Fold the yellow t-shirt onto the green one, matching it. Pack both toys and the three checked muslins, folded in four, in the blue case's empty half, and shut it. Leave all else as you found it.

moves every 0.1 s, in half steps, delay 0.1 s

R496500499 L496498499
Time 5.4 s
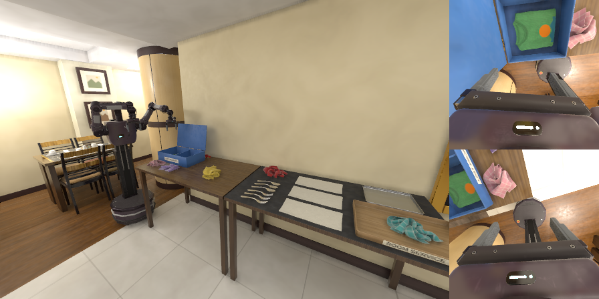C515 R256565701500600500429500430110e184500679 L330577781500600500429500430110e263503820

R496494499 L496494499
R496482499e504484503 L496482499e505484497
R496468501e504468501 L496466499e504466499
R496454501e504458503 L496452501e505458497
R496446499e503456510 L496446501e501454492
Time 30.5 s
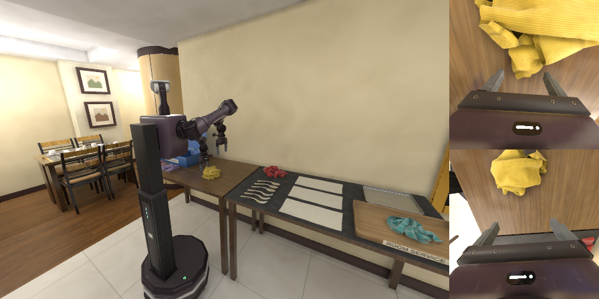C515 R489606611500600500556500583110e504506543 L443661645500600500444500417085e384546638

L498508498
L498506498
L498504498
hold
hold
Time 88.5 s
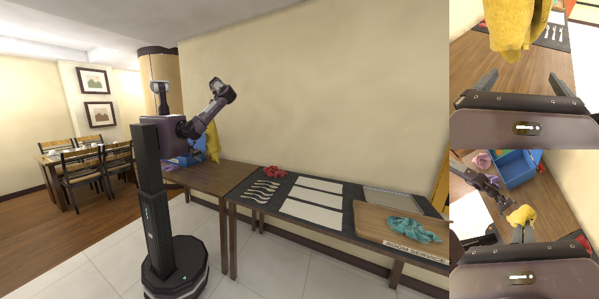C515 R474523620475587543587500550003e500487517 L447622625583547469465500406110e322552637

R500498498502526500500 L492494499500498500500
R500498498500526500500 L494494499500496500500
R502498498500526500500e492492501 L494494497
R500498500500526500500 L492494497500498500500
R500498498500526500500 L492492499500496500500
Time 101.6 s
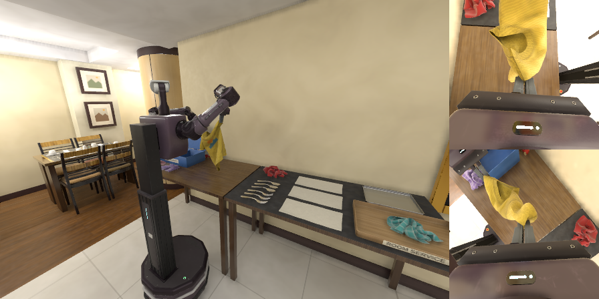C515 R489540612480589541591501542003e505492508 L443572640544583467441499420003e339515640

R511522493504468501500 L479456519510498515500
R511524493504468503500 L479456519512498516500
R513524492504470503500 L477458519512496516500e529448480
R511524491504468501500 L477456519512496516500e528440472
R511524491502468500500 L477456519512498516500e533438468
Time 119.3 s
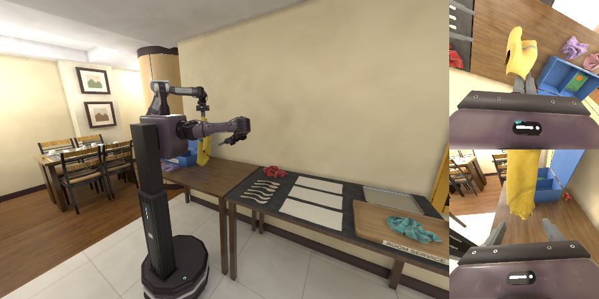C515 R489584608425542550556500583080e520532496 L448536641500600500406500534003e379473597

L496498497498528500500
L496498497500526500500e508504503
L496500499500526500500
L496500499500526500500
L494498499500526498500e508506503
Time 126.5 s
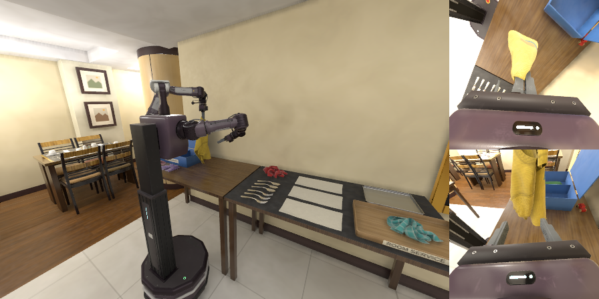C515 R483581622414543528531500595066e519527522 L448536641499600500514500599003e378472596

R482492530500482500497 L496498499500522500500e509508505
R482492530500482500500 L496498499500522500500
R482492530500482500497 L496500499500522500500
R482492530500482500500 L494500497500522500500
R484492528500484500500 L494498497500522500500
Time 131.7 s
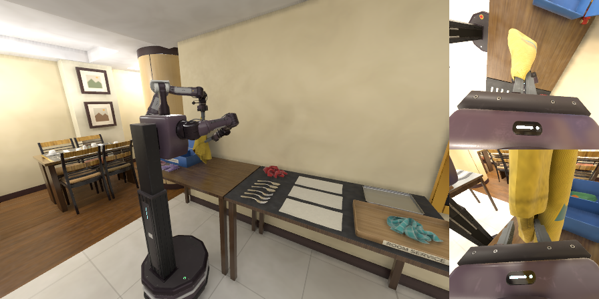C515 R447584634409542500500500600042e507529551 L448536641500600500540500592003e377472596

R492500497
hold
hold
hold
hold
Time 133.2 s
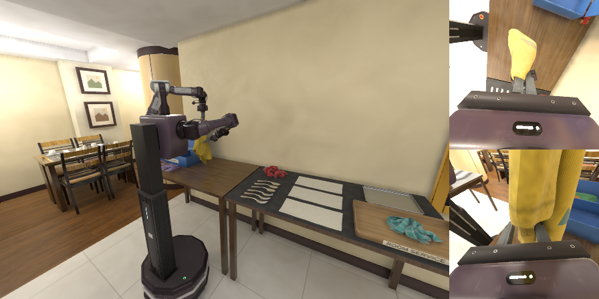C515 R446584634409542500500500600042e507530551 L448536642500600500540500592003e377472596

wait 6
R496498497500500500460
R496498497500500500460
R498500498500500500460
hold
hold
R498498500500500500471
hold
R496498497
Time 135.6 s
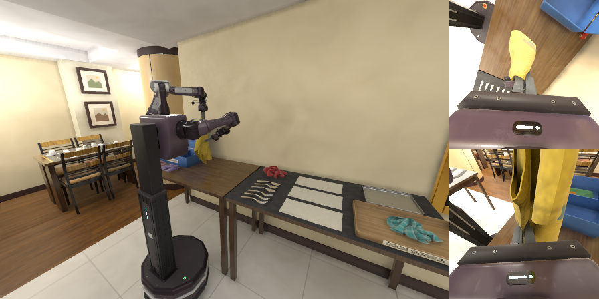C515 R450583633412547505506500600003e509526546 L447537642500600500513500599003e379473598

R513490496499508494500 L496502501500466500500
R513490494499508494500 L494502503500464500500
R513492494499508494500 L494500503500464500500
R513492494499508494500 L494500501500464500500e510504501
R515492496499508494500 L494502501500466500500
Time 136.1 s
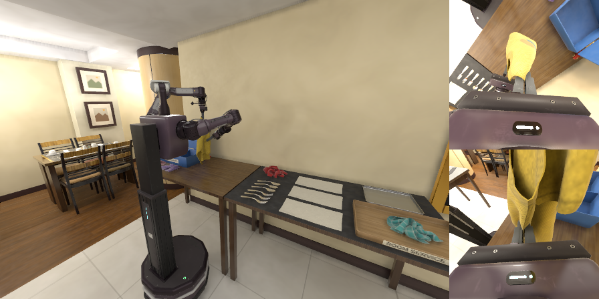C515 R455581632415552511514501599003e511522541 L447537644500600500479500598003e379475600

R513492494499506494500 L494502501502466500500
R513492494499506494500 L496502501500466500500e508504503
R515492494499508494500 L494502503500466500500
R513492494499508494500 L494500503500466500500
R513492494499508494500 L494500501500464500500e508504503
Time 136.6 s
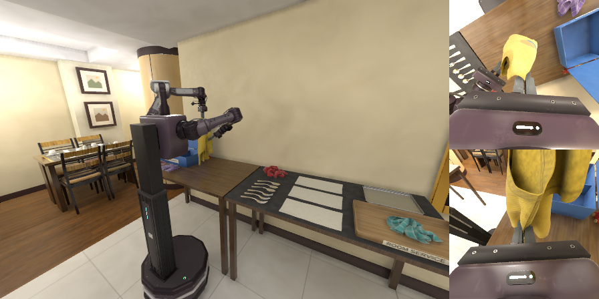C515 R459579631419557516520501598003e512519537 L446538645500600500448500586003e379475602

R515492496499508492500 L494502501500464500500
R513492494499508494500 L494502501500466500500
R513490494501508494500 L494500503500466500500e508504501
R515490494501508494500 L494502503500466500500
R513492494499508494500 L494502501502466500500e504502499
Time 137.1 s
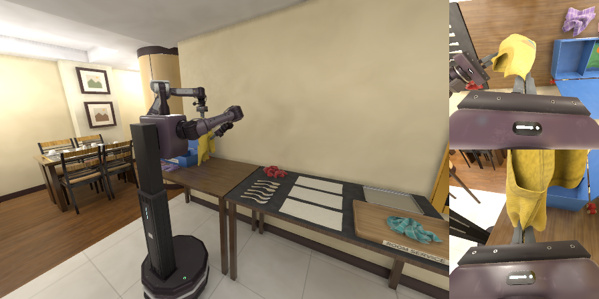C515 R464577629424562522528500596003e514516532 L445538646500600500423500563003e379475602

R513490496497508492500 L494502501500466500500
R513486496496506487500 L496504501500466500500
R515482496492506483500 L495508503500464500500e507506507
R513482496491506481500 L495510503500464500500e505506507
R513480496491506481500 L495508503500466498500e505508509
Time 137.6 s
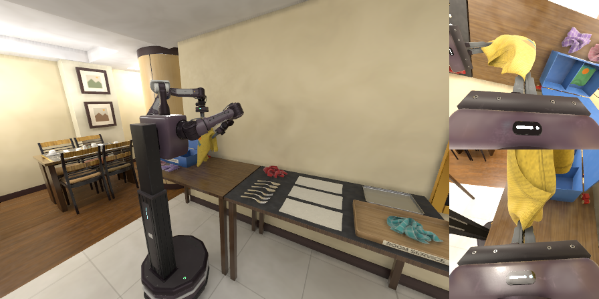C515 R469574628433571524534501594003e511509531 L445540647499600500406499534002e378476603

R513480496491506481500 L495508503500466500500e505508509
R513478496492506483500 L495508503500466500500e509508511
R515478496492506483500 L495510503500466500500e508512515
R515480494491506481500 L495510503500466500500e507510511
R515480496491506481500 L497510504502466500500e507508507
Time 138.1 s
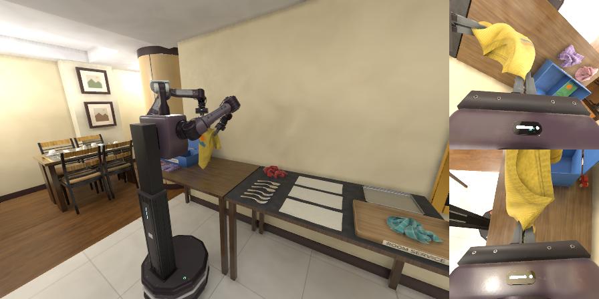C515 R473568627448583521540502592003e505499532 L445543648500600499400500501002e378477606

R515480496491506481500 L495508503502464500500e507508509
R513478494491506481500 L496508501500464500500e507508509
R515478494491506481500 L495510503500466500500e507508507
R515478494491506481500 L495510503500466500500e507510509
R515478494491506481500 L497510504500466500500e508512513
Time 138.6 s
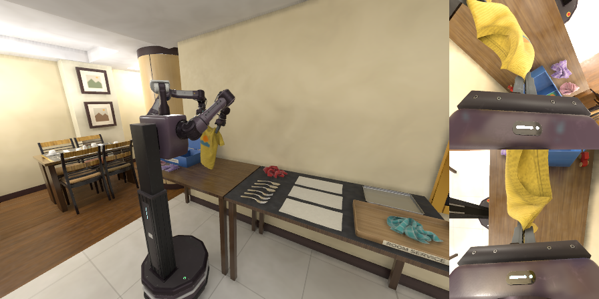C515 R478563626465593515545503589003e496489535 L445546650499600500405499468002e378478608

R515478496493506481500 L498508502500466500500e507510511
R515480494492506483500e466486526 L498508502500466500500e505508505
R515478492490506483500e464490527 L498510502500466500500e507510507
R515478492491506481500e459488531 L498510502500464500500e507512511
R515478494491506481500e457488531 L497508504500464500500e507512509
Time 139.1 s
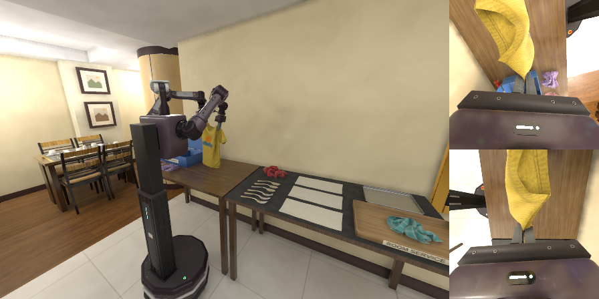C515 R483557625483598508551502586003e486484540 L445548651499600500421499439002e378480611

R515478494491506481500e454490530 L495508503500466500500e505508507
R515478494491504481500e448488529 L495508503500466500500e505508509
R513478494492504483500e448490527 L496508501500468500500e507512511
R507486495495504489500 L498504500500480500500
hold
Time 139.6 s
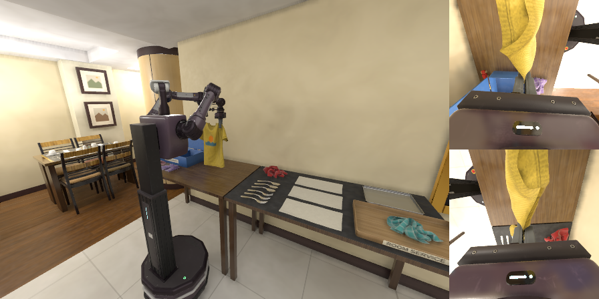C515 R487551624499600500555500584003e475480545 L444551653500600499444499417002e377481613

L501500496
hold
R501500496
hold
R499500496 L499498496
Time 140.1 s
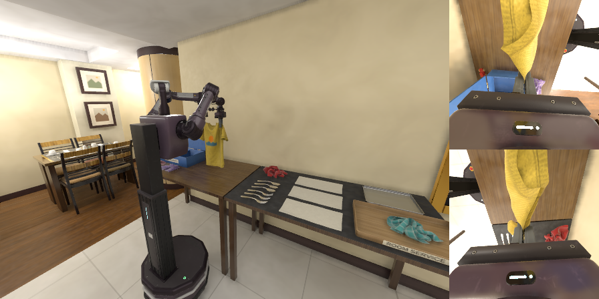C515 R488551624500600500555500583003e475480545 L445551653499600500445499417002e378481613

hold
hold
R501498496 L499498496
hold
hold
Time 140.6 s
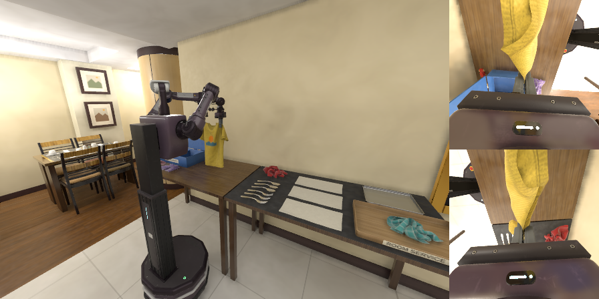C515 R488551624500600500555500583003e475480545 L445551652500600500445499417002e378481613

hold
hold
hold
hold
hold
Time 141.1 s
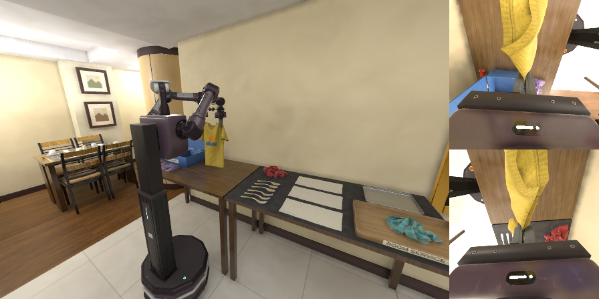C515 R488551624500600500555500583003e475480545 L445551652499600500445499417002e378481613

hold
R516510518505500497500 L509510521507500495500
R533518541511500493500 L522520547511500491500
R538522550513500492500 L528522558513498492500
R540522550514500490500e518534531 L529522556513498492500
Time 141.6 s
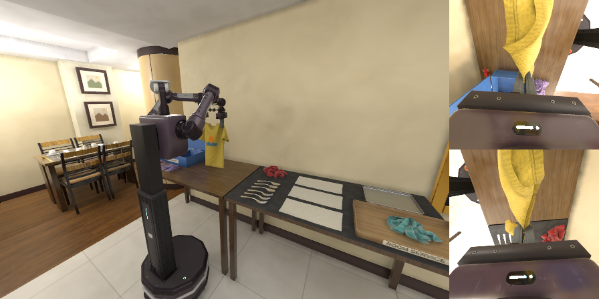C515 R493554630503600505555494583003e476484549 L448554659503600505445506417002e380485616

R538520546514502490500 L527520552513500492500
R536518543515502492500 L525518552513500492500
R536518545515500492500e514540532 L525518552514500490500
R536520547513500492500e513546536 L525520554515500490500e521540523
R536522547513500492500e507546537 L525520556515500492500e527546526
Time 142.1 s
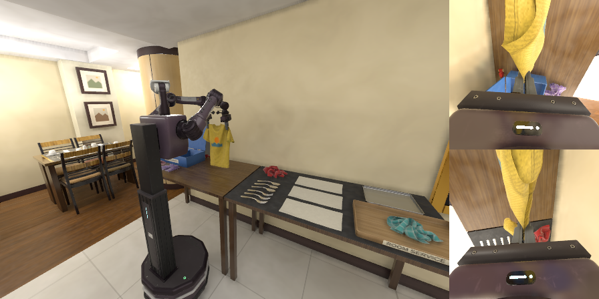C515 R504560644511598517555480581003e481493556 L456560675511598517446520418002e384492621

R538520548514500490500e505546535 L527520556513500492500e529550524
R538520548514500490500e503548535 L527520554513500492500e530552518
R535518541513500492500e499548534 L524518548513500492500e528546514
R519508523509500495500 L513510526
hold
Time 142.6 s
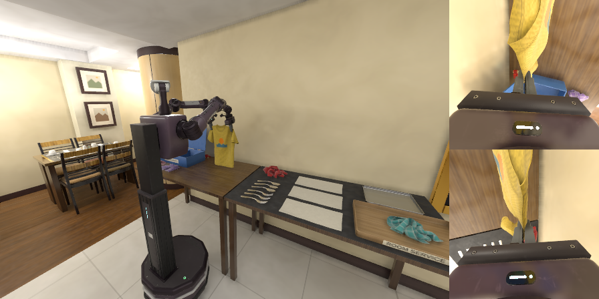C515 R515566657519594527553467578003e482503563 L464566690518595527448533421002e389502625

L495496493502500498500
L495496493
hold
hold
hold
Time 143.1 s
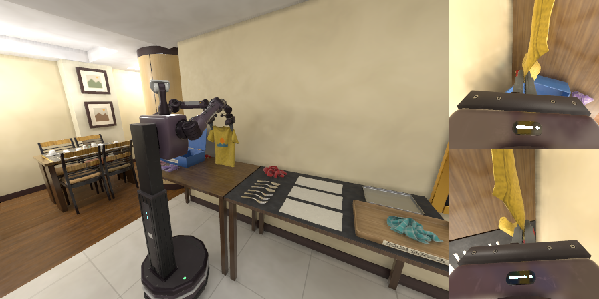C515 R515565657519594528552466578003e482503563 L464565690519594529448534422002e389502626

R499502496 L498502498
hold
hold
hold
R499500496 L499500496
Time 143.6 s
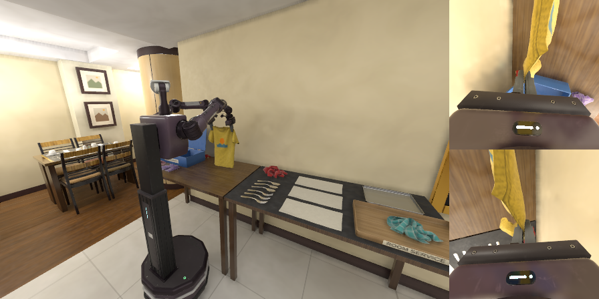C515 R515566657519594528552466578003e483503563 L464566691518594528448534422002e389502626

hold
hold
hold
hold
hold
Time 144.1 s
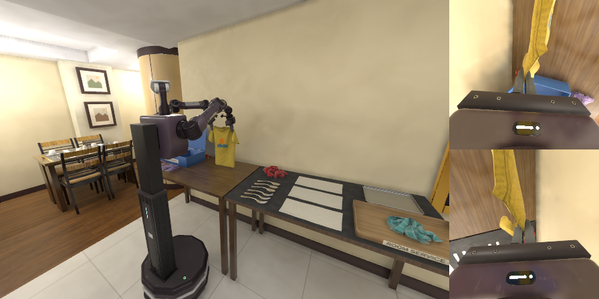C515 R515566657519594528552466578003e482503563 L465566691518594528448534422002e389502626

hold
hold
R498522488 L491522493
R495548479 L484546486
R495556477 L482556485
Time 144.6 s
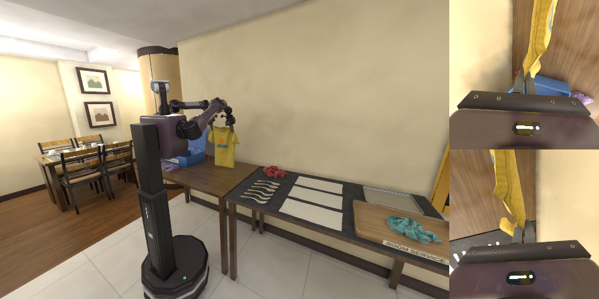C515 R515570656519594528552466578003e486504560 L464570690518594528448534422002e386503628

R491554477 L482556483
R481558463498500502500 L474558468496500501500
R469562449493500505500 L464560451491500505500
R463562443491500507500 L461562442491500505500
R464562441491500507500e520512487 L462562440491500505500
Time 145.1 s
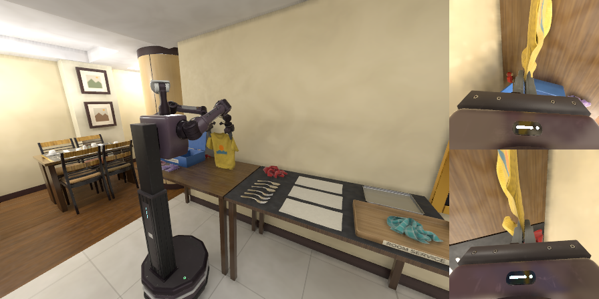C515 R509587647517595525553470579003e496507554 L457587682516596525447530420002e376507635

R463562443491500507500e517516490 L463562443491500507500e486516512
R463562443491500507500 L463562445489500507500
R465564443491500507500 L463562445489500507500
R463562445491500505500 L463564443491500507500
R461562442489500505500 L463562443491500505500
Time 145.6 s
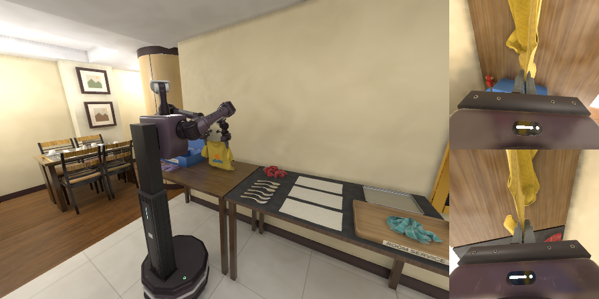C515 R499605631511598517555480581003e503512549 L447605666510598516446519418002e370512639

R463562443489500507500 L463560443491500505500
R463562443491498507500e510526501 L461562444491500507500e499524508
R463562443491500507500e508524501 L463562445489500507500e501524508
R465562445491500507500 L463562445489500507500
R463562443491500507500 L463562443491500507500
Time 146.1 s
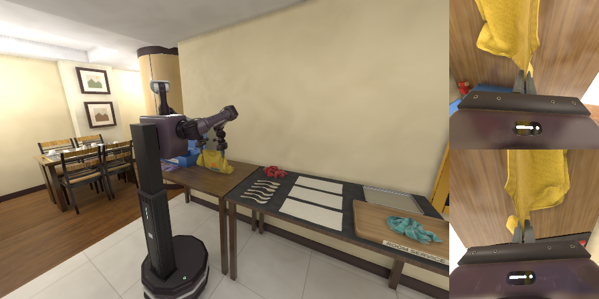C515 R489622616505600508555491583003e506519548 L437622651505600507445509417002e367519642

R461558442489500507500 L461558442489500507500
R462554440487500508500 L460554440487500508500
R460554438485500510500 L460554438485500508500
R460554438485500510500e499532510 L460554436485500510500e510530503
R460554438486500510500e499530510 L460552438486500510500e514530500
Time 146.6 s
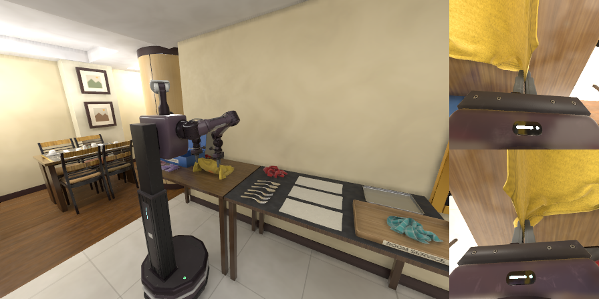C515 R478639600497600496556505583003e508528548 L426639635497600495445495417002e367528644

R460554438486500510500 L460552438486500510500e512536502
R460552438487500508500 L460554440485500508500e508540501
R460552438485500508500 L460552440485500508500e504544503
R460544440484500512500e502556498 L460542438485500510500e499554504
R460536438482500514500e505558493 L460536438482500512500e496554499
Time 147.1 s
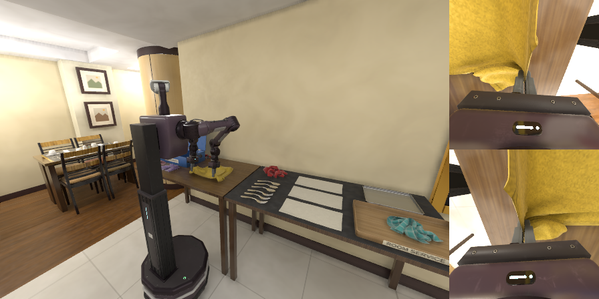C515 R467654583488598482554521581003e508539549 L415654618488598482446478419002e368539644

R462532436480500513500 L458534438480500513500e498546498
R463528443482500512500 L463528443482500512500e509534495
R477518465489500507500 L477516465489500507500
R491504489 L492504487
hold
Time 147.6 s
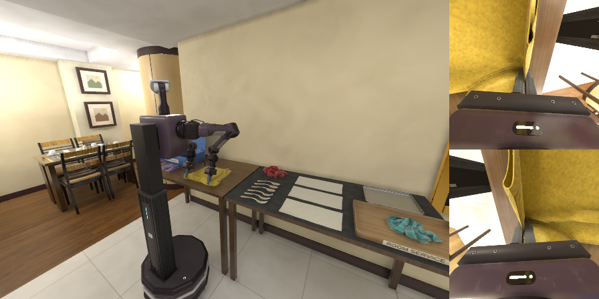C515 R459661571479593469552537577003e508547549 L406661605479593469449462423003e367547644

hold
R500500498
hold
L498498500
R500498498
hold
L500498498
hold
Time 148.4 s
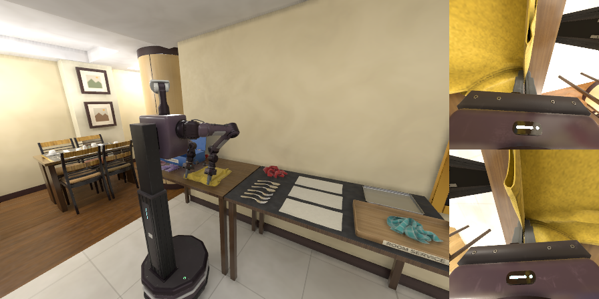C515 R459661571479593469552537577003e508546549 L406661605479593469449463423003e367547644

hold
R498498500500500500522 L498498500500500502523
hold
L498500498500500500500
hold
hold
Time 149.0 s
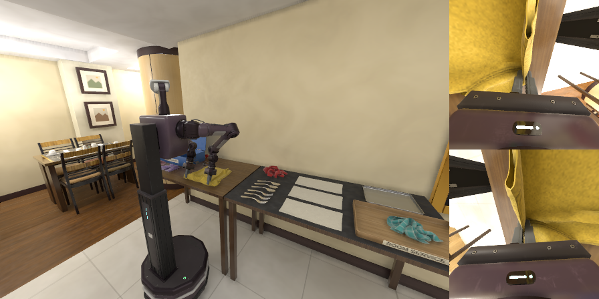C515 R459661571479593469552537577016e508546549 L406661605479593469449462423020e368547644

hold
R500502498500500500513 L500500500500500500512
R502486500504500499500 L502484502505500497500
R505466505509500493513 L503464506509500493513
R503448506511500491500 L505446507511500491500
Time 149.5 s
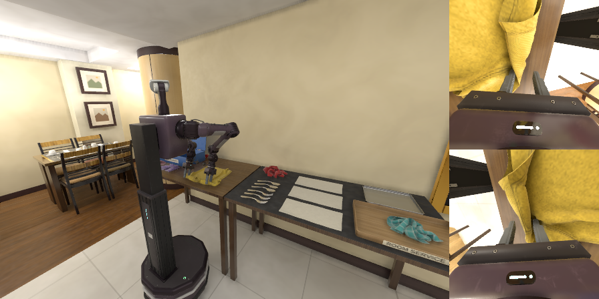C515 R459659571480594471552535578045e509544548 L406658606480594471448465422045e365544644

R503440506513500492510 L503442505513500492510
R508436517513500492500 L513436512513500494500e490454503
R515428536511500493510 L530428528511500493510e498446500
R519424551509500493500 L541422538509500493500
R521422555509500493510 L543422540509500495510
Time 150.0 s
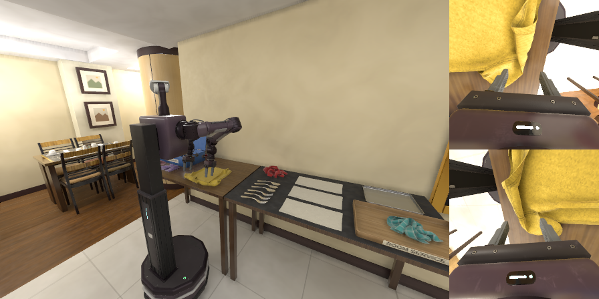C515 R462640578488598482554522581070e512532543 L412640611488598482446478419070e361531645

R519422553509500493500 L539424540509500495500
R517422553509500495510e487450504 L539422538509500493510
R517422551509500495500 L539422538509500493500
R519420551509500493510 L541422538511500495510
R519422553509500493500 L541422538511500495500
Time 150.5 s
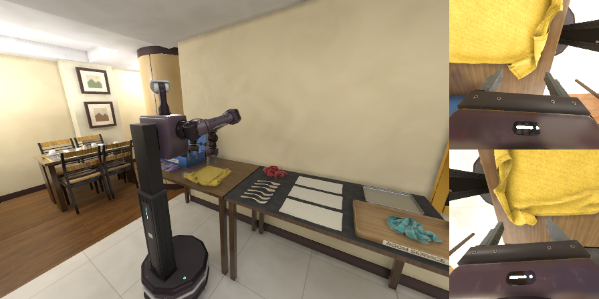C515 R468619593493599491555511583097e509518543 L423619623494599490445488417097e362519643

R519424553509500493510e479456507 L541422538509500493510e515442480
R519422553509500493500e475450509 L541422540509500493500e518434474
R517422553509500493500e467440508 L541420540511500493500e519448476
R511442536507500495500e469450504 L529442526e514472486
R504474515 L511476510502500498500
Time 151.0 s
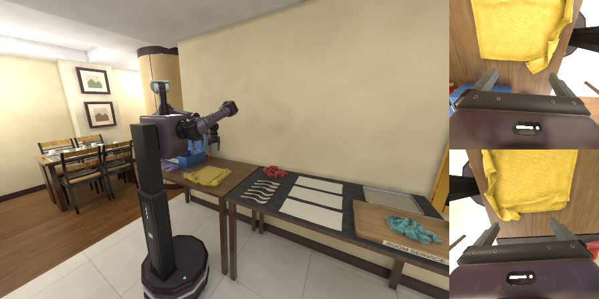C515 R473598608500600499556501583110e502504544 L435597634500600499445499417110e364506637

R502496502
hold
hold
hold
R497498495
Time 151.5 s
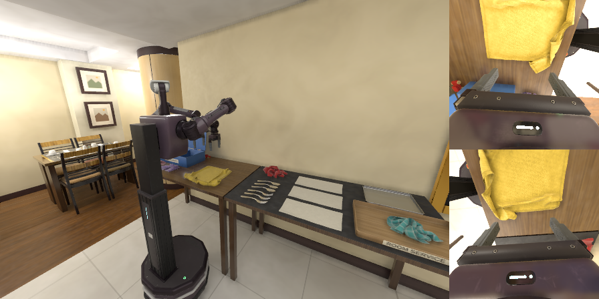C515 R474596609500600500556500583110e502504544 L436596634500600500445499417110e364505637

L497498495
hold
R498498498
hold
hold
R505522478 L497534479498500502482
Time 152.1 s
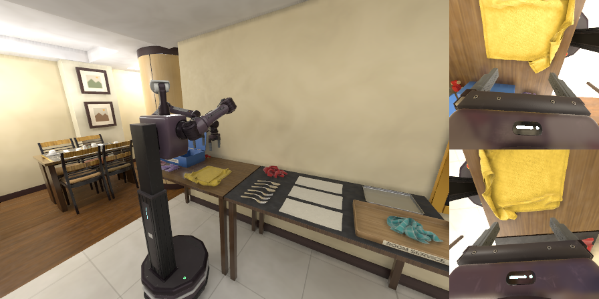C515 R474596609500600500556500583110e502504544 L436596634500600500445499417110e364505637

R510544459 L493570463495500503464
R515552452 L494584457494500503500
R514550454 L494580457494500503460e527540510
R512550453 L492580456494500503460
R510550453e521522479 L492578456495500503460
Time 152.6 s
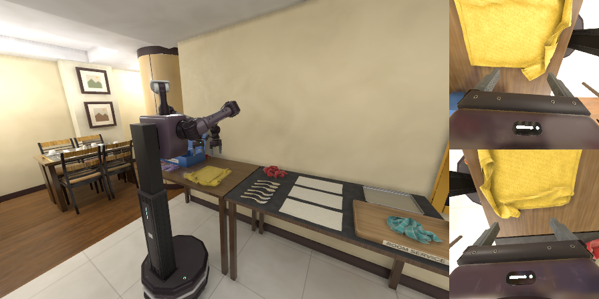C515 R477610597500600500556500583110e509511537 L434618623496600494445493417088e371516640

R510550453e517522482 L492580458494500503460
R512550455e517524482 L492580458494500503460
R512550455e519528478 L492580458494500503460
R512550455 L492578458494500503460
R510550455e522544475 L492578458495500503460
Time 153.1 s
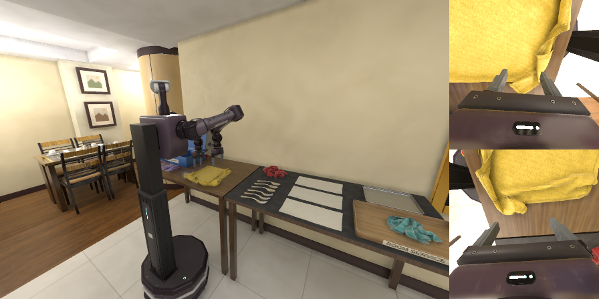C515 R481624585500600500556500583110e514517531 L432641612492599488445485417070e379531641

R510546457e525554467 L491576460495500503500
R506528473e515534478 L492564471496500501460
L490550483498500500460
L489546488
L487542488
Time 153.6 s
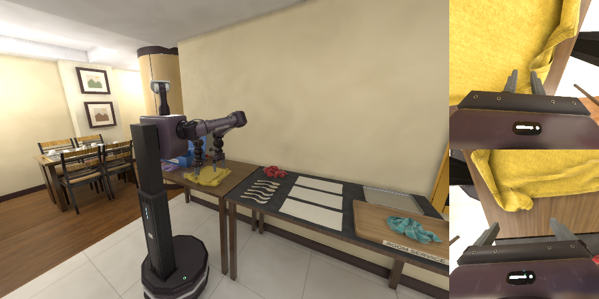C515 R483631579500600500556500583110e518525526 L430658605490598485446482418013e384543639

L486524482498500502500
L485504478495500503500e506504497
L483496474494500503500
L481496473494500503500
L479496473494500503500
